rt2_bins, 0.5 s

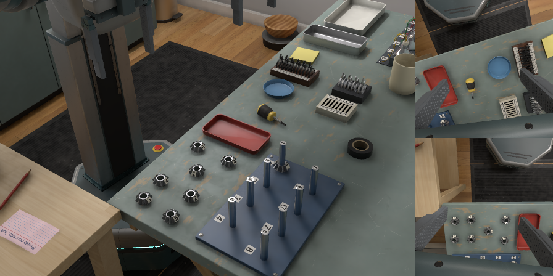R 459 -247 282, 0 0 -100, 0 100 0, 128. L 499 154 262, 0 0 -100, 0 100 0, 128. Camera 1285 -795 843, -56 53 -64, 71 70 -4

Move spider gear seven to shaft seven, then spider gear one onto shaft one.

0 128 128 119 128 128 128 0 128 128 119 128 128 128 0
